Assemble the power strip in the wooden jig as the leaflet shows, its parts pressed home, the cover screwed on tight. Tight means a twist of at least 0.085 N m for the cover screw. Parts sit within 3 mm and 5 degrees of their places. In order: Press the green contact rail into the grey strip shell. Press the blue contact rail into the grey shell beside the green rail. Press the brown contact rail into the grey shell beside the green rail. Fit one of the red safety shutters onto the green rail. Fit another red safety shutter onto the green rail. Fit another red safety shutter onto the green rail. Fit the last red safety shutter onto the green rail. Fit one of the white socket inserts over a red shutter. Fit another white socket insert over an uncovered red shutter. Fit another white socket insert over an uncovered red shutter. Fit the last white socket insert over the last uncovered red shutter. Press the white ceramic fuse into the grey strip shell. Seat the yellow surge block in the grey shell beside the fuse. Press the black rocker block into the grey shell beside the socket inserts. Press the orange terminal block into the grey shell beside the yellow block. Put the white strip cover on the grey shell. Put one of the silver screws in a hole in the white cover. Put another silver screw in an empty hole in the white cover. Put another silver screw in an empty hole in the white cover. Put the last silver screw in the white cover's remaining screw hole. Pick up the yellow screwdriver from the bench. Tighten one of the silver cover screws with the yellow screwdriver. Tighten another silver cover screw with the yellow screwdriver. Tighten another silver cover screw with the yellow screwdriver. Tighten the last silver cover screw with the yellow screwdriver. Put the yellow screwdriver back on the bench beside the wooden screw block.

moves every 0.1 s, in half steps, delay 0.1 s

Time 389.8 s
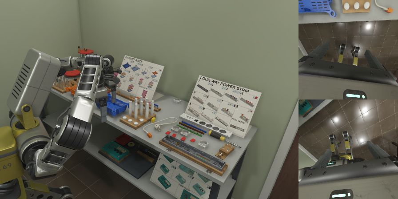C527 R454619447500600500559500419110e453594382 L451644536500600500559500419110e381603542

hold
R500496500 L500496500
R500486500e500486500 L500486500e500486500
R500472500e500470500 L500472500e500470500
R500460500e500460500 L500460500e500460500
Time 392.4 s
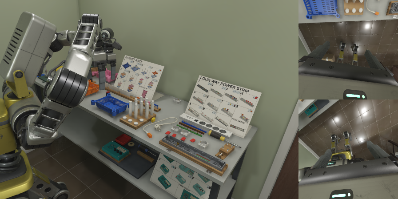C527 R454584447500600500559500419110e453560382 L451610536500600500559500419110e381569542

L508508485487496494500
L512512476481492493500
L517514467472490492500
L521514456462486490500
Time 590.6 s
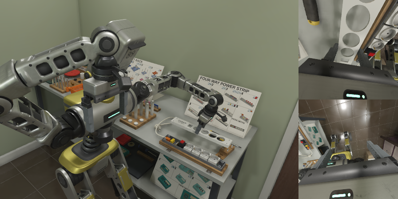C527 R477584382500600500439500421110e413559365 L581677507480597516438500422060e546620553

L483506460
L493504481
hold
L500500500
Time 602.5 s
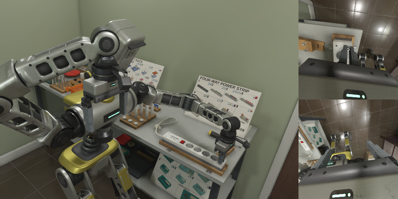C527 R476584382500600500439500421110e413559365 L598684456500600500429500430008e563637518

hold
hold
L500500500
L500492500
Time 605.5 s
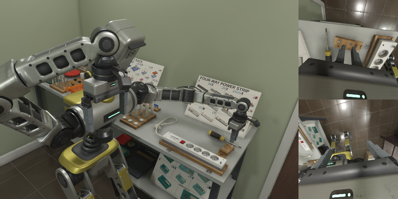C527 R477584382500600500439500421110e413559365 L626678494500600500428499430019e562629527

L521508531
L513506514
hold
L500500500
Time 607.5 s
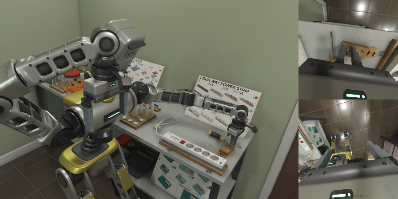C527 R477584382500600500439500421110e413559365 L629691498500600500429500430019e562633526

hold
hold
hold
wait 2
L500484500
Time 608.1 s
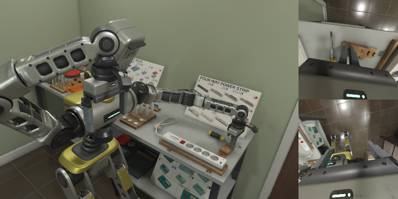C527 R477584382500600500439500421110e413559365 L629691498500600500429500430008e562633526

L500468500
L500458500
L498456498
L492454487
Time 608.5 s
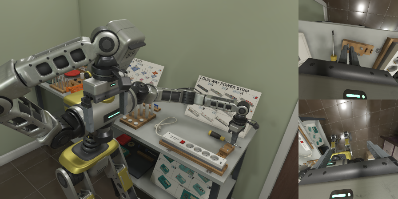C527 R477584382500600500439500421110e413559365 L629683498500600500429500430008e562631527

L481454471
L462464446
L446476422
L438490411
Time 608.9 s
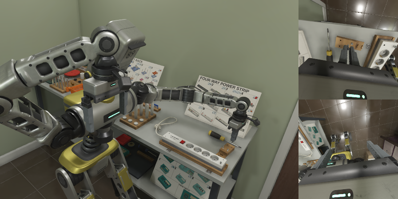C527 R477584382500600500439500421110e413559365 L621675487501600500429501430008e562630528

L438498409500500502500e504506487
L441506413
L446510422
L460510444
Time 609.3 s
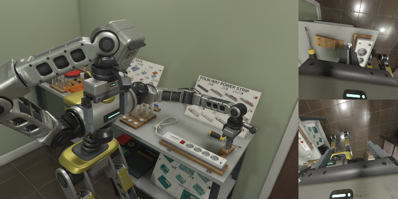C527 R477584382500600500439500421110e413560365 L608676468500600501429501430008e563632524

L474508464
L487506482
hold
hold
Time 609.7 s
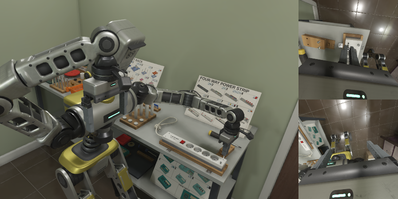C527 R477584382500600500439500421110e413559365 L604677464500600500429500430008e563633522

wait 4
L502502500
L504506499
L502510500
L500510500
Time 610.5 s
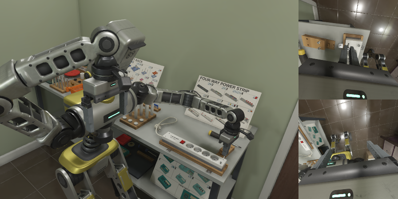C527 R477584382500600500439500421110e413560365 L605678464500600500429500430008e563634522

L500510500
L500508500
hold
hold
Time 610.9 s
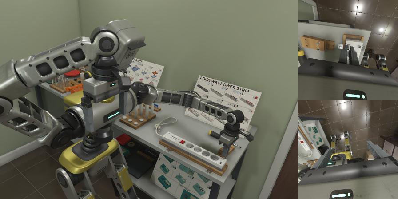C527 R476584382500600500439500421110e413559365 L605679464500600500429500430008e563634522

hold
L500502500
L500498498
L502498498
L503498495
L502502498
L500506500
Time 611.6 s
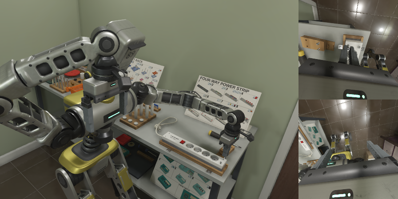C527 R477584382500600500439500421110e413560365 L605679463500600500429500430008e564634521

L500506500
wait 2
L500502500
L500498500
L499498504
L495498509
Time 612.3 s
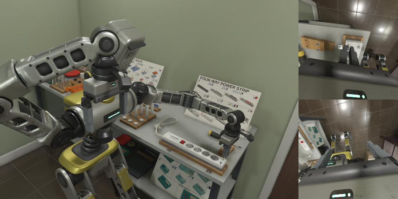C527 R477584382500600500439500421110e413560365 L605679463500600500429500430008e563634521

L495502507
L498506502
L500506500
hold
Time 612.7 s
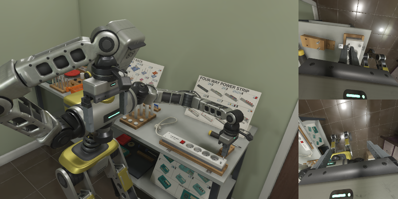C527 R476584382500600500439500421110e413559365 L604679464500600500429500430008e563634522

hold
L502502500
L502498500
L499498494
L498498490
L499502492
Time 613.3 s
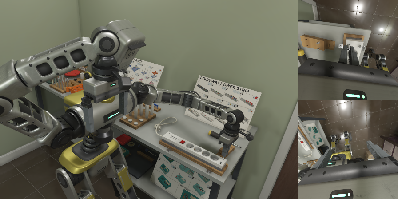C527 R477584382500600500439500421110e413560365 L604679463500600500429500430008e563634521

L500506498
L500506500
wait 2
L500502500
L500498502
L503498504
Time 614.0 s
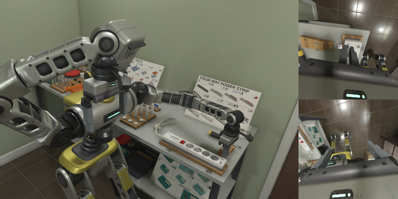C527 R477584382500600500439500421110e413560365 L604679463500600500429500430008e563634521

L507498507
L505502505
L502506502
L500506500
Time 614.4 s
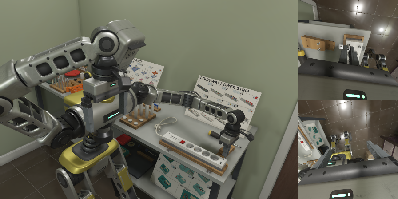C527 R477584382500600500439500421110e413560365 L605679464500600500429500430008e563634522

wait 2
L500502500
L500498500
L496498499
L492498499
L492502499
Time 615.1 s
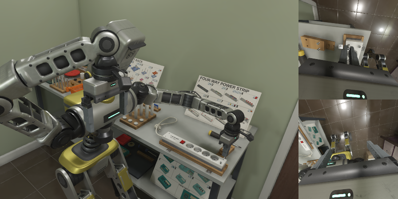C527 R477584382500600500439500421110e413560365 L604679464500600500429500430008e563634522

L496506501
L500506500
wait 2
L502498500
L502492500
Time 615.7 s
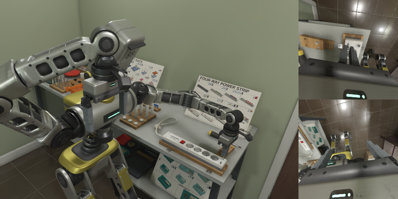C527 R477584382500600500439500421110e413560365 L604679464500600500429500430008e563634522

L504488499
L504488499
L502492500
hold
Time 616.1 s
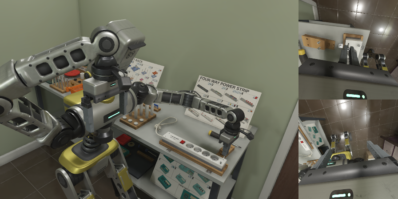C527 R477584382500600500439500421110e413560365 L605677464500600500429500430008e563634522

hold
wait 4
L500504500
L500508500498500498500
L500512500
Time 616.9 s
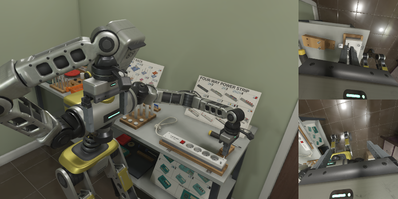C527 R477584382500600500439500421110e413560365 L605678463500600500429500430008e563634522

L500510500
L500510500
L500508500
hold
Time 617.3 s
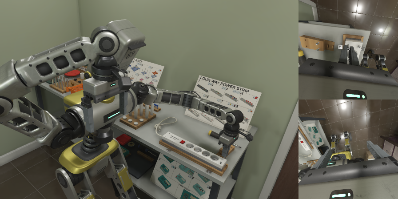C527 R477584382500600500439500421110e413560365 L604680463501600499429500430008e563635522

L500502500
hold
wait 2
L500508500
L500514500
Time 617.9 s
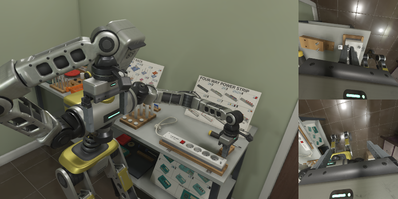C527 R477584382500600500439500421110e413560365 L605681463501600499429500430008e563635522

L500516500
L500514500
L500512500
L502510500
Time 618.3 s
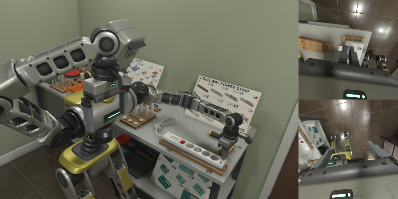C527 R477584382500600500439500421110e413560365 L604684463501600499429500430008e563636522

hold
L500502500
hold
hold
L500500500502500500510
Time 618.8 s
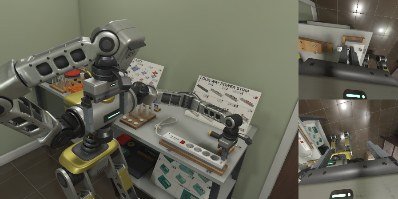C527 R477584382500600500439500421110e413560365 L605685463501600499429500430008e563636522

L500500500502500500508
L500500500500500500500
hold
hold
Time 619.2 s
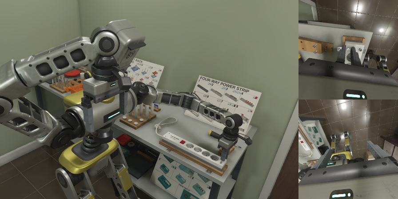C527 R477584382500600500439500421110e413560365 L605685463501600500429500430016e563636522

hold
L500486502
L503472506500500500503
L514466522
L526470544
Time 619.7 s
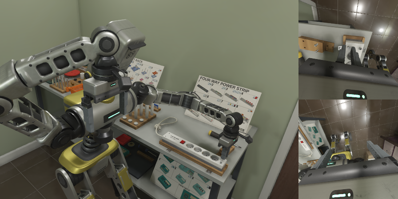C527 R477584382500600500439500421110e413560365 L605681464501600500428500430019e563634523

L538480569e495474529
L544492580500502502500
L544502580
L540508570
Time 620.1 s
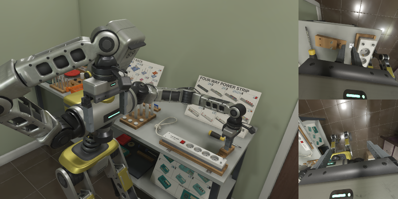C527 R477584382500600500439500421110e413559365 L614677479500600500428500431019e561630529

L531508552
L520506533
L509502517
hold
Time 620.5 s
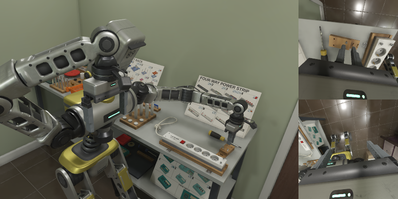C527 R477584382500600500439500421110e413559365 L620679489500600500428499431019e561630530

hold
hold
hold
L500514500
L500530500
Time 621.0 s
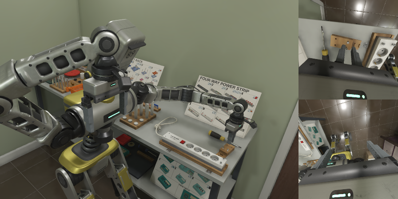C527 R477584382500600500439500421110e413559365 L620680490500600500428500431019e561630530

L500546500
L502552500
L500544500
L500530500
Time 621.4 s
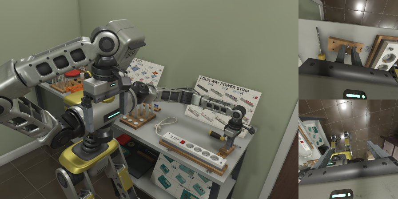C527 R477584382500600500439500421110e413559365 L620690490500600500428500431019e560633530

L500514500
hold
hold
L500500502502500500481
hold
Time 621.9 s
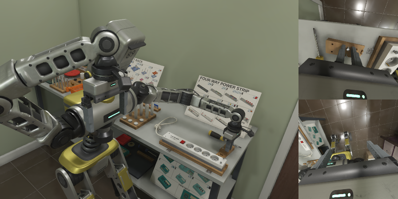C527 R477584382500600500439500421110e413559365 L620692490500600500428500431019e560634529

hold
hold
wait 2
L500486500
L500470500
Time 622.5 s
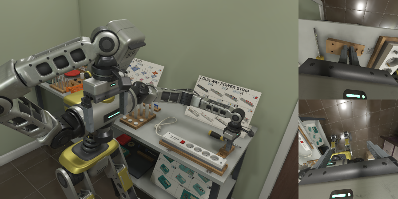C527 R477584382500600500439500421110e413559365 L620691490500600501428500431008e560634529

L500460500
L498458500
L490456500
L476454500
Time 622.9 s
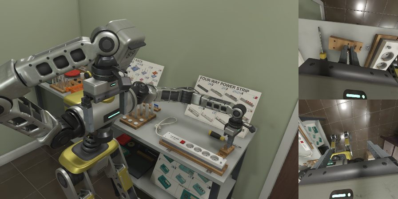C527 R477584382500600500439500421110e413559365 L620683490500600501428500431008e560631531

L446460503
L417470504
L410484505
L414494504498498502500
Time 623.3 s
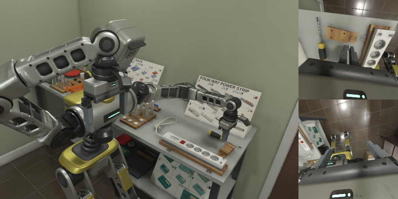C527 R477584382500600500439500421110e413559365 L606675491501600501428501431008e554627542

L434500503
L458502501
L480502499
hold
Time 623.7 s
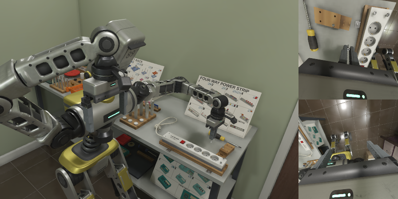C527 R477584382500600500439500421110e413559365 L594675491500600500429500430008e550623548

hold
hold
B495500500
B483500499
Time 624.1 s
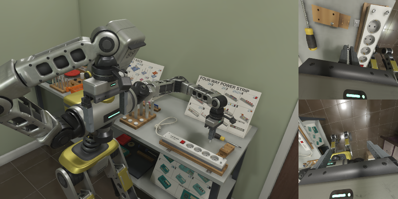C527 R476584382500600501439500421110e413559366 L593675491500600500429500430008e550623549

B468500499
B456500498
B453500498
L498500500 B459500498
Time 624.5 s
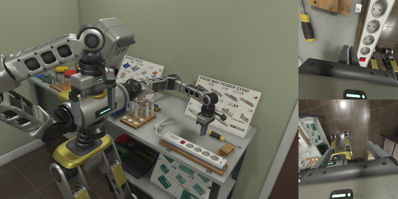C527 R462584393500600500438500421110e399559376 L580675501500600500428500430008e537623559

B472500499
hold
hold
hold
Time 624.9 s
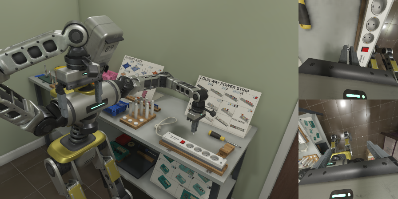C527 R456584397500600500438500421110e393559381 L574675505500600500428500430008e531623563

hold
hold
hold
hold
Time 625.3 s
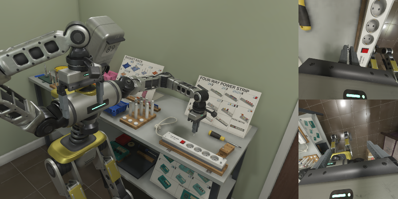C527 R457584397500600500438500421110e393559380 L575675505500600500428500430008e532623563

hold
L496500501
L484500501
L464500502
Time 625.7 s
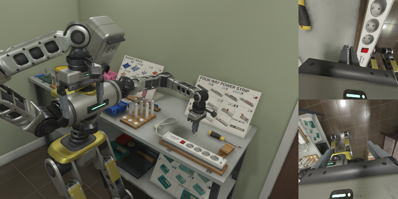C527 R457584397500600500438500421110e393559381 L573675505500600500428500430008e531622564

L438500502
L417500504
L403500504
L397500505
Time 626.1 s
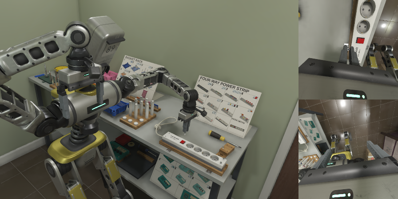C527 R457584397500600500438500421110e393559381 L557675506501600500428501430008e524615571

L399504505500500502500
L412508505
L436512503
L458512501
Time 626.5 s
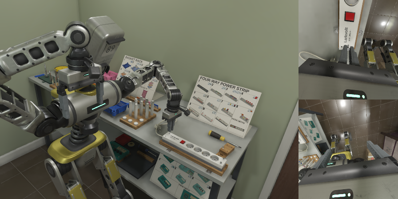C527 R457584397500600500438500421110e393559381 L538676508500600500428500430008e517608575

L480506501
hold
hold
hold
hold
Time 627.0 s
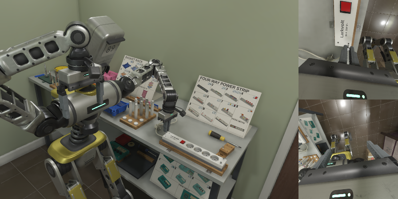C527 R457584397500600500438500421110e393559381 L535677508500600500428500430008e517607576

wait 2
L502506498
L502510498502500500500
L502512500
L500510502
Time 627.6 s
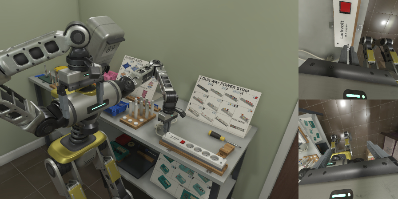C527 R457584397500600500438500421110e393559381 L536679508500600501428501431008e518608575

L500508500
L500508500
hold
hold
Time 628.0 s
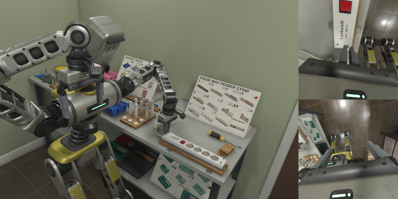C527 R457584397500600500438500421110e393559381 L535681508500600501428501431008e518608575

hold
L500508500
L500514500
L500516500
L500514500
